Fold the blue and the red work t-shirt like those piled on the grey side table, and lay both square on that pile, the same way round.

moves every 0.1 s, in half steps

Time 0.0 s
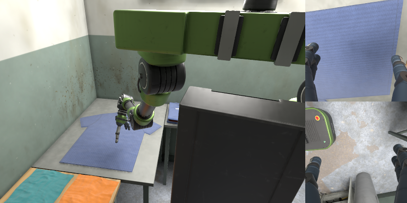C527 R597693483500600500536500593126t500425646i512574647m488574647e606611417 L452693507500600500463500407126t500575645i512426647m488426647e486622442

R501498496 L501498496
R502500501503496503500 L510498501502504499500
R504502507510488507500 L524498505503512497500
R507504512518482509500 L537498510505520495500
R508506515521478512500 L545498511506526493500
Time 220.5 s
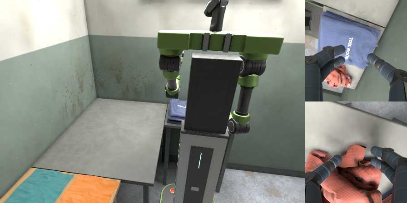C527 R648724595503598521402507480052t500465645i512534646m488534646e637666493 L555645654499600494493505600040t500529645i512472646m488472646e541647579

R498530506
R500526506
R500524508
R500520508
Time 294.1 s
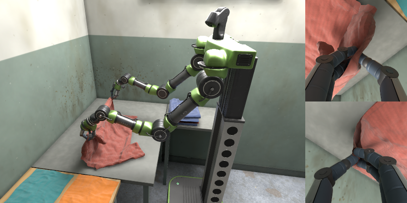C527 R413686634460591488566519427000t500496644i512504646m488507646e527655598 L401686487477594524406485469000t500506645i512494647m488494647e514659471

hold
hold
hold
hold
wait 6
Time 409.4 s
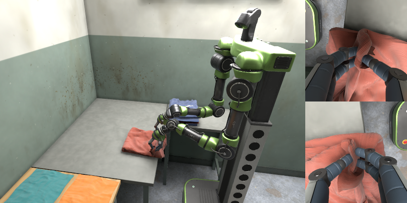C527 R518723553482598502595517474002t500486646i512506647m488505646e628679569 L508723505483598502402483504002t500517644i512497645m488499646e608679458

hold
hold
hold
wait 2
Rt500529483i500477487m500479488 L500500500501500498500t500475487i500518489m500519488
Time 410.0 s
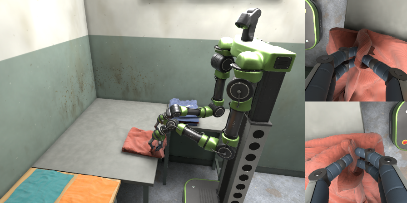C527 R518723553483598502595517474002t500486646i512506647m488505646e627679569 L508723505483598502402483504002t500517644i512497645m488498646e608679458

R501500502501500498500t500513493i500494495m500496496 Lt500489495i500501497m500502496
R499500502499500496500t500488499i500519499m500520500 L500498500499500496500t500511501i500477502m500477501
R499498502500500494500t500475500i500526500m500527501 L500498500500500494500t500522502i500466502m500471501
R498498499498500491500t500471501i500530500m500531500 L498498499498500493500t500526502i500466501m500470501
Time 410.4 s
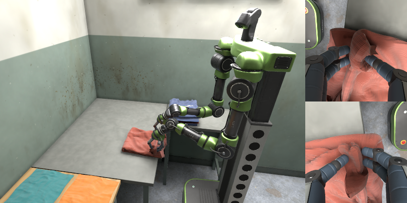C527 R518723553485599502595515474035t500472645i512523647m488524647e626679569 L507722505485599502401485504036t500530645i512474647m488478647e607679459

R498498499498500491500t500481501i500521500m500521500 L498498499498500491500t500517501i500480500m500478500
R498498499499500489500t500494500i500511500m500510500 L498498499498500491500t500506500i500492499m500488500
R498496499499500489500i500503500 L498496501499500489500i500499500m500495500
R496496499499500489500 L498496501499502489500t500499500
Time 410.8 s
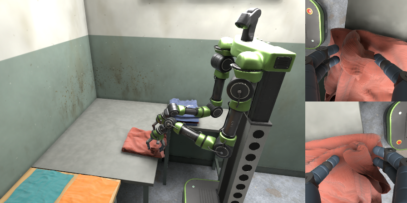C527 R517722553491600501596509474061t500460645i512538647m488539647e623679568 L507722505490600501401490505061t500540645i512461647m488462647e604679460

R496496501499500489500 L498496501499502489500
R496496501499500489500 L498498501499502487500
R498496501499500487500 L496496501499500487500
R498498501499500487500 L496496501499500487500
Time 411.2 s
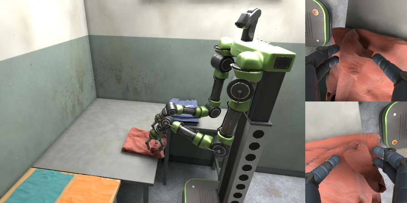C527 R517722554497600501596503474061t500461645i512538647m488539647e619679567 L506722505497600501400497505061t500540645i512462647m488462647e601679462

R496498499499500487500 L496498499497500489500
R496498499499500489500 L496498499497500489500
R496496499499500489500 L498498499499500489500
R498496501499500489500 L498496499499500489500
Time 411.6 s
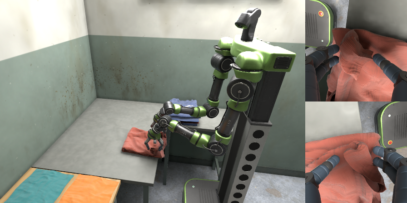C527 R516722553503600500596497474061t500461645i512538647m488539647e615679566 L506722505503600499400503505061t500540645i512462647m488462647e597679464

R498498501499500489500 L498496501499502489500
R498498501498500491500 L498498501498502491500
R498498499498500493500 L498498501500500492500
R500498500498502493500 L498498499500500494500
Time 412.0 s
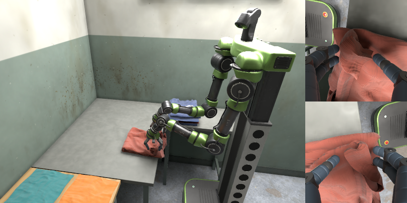C527 R515722554508600499596492474061t500461645i512538647m488539647e612679566 L505722505508600499401508506061t500540645i512462647m488462647e594678465

R500498500500500494500 L500498500500500494500
R500498500
R500498500501500498500
hold
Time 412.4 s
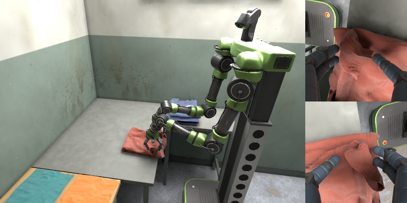C527 R515722554510599499596490474061t500461645i512538647m488539647e610679566 L505722505510599499401511506061t500540645i512462647m488462647e593678466

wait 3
R501502498499500498500 L499502502501500498500
R500506494499500496500 L501506504499500496500
R496512491498498493500 L500512506498500493500
R495516488498498491500 L500516508498500491500
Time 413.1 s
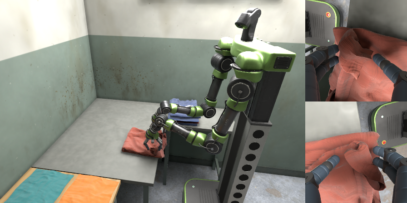C527 R515722553512599498596488474061t500461645i512538647m488539647e609679565 L505723506512599498401512506061t500540645i512462647m488462647e592678466

R495520488499498489500 L499520510499500489500
R495518488499498489500 L501520511499500489500
R495516488499498489500 L502518509499500489500
R496514491498498491500 L502514509500500492500
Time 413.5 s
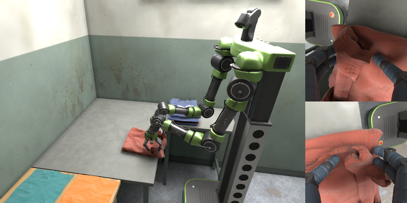C527 R514726551518598498595482475061t500461645i512538647m488539647e605678565 L505726507518598497402518506061t500540645i512462647m488462647e589677468

R500508494 L505510505
R505506495 L510506503
R511502497 L516502500
R513500497 L523500500
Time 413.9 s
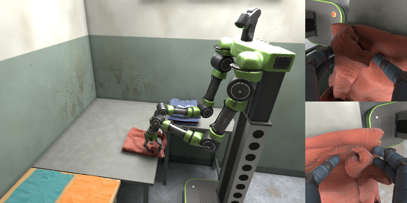C527 R514727550520598497595480476061t500461645i512538647m488539647e604678564 L506727508520598498402520506061t500540645i512462647m488462647e588677468

R515500498 L525500499t500499500
R515500498 L525500499
R515500498 L523500498
L521500500
